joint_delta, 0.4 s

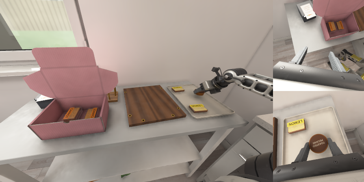R joints 103 104 -102 89 -96 52 4, 396 -645 904, 58 -19 -79, -30 -95 1, 58. L joints 83 65 -38 91 -82 108 -15, 453 354 1112, 36 -35 -87, -70 -72 0, 70. Torso joints 333. Base. Head -26 32. Camera 120 -39 1228, 76 -37 -53, -44 -90 0

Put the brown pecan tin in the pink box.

R472430550613409594706498 B500500500
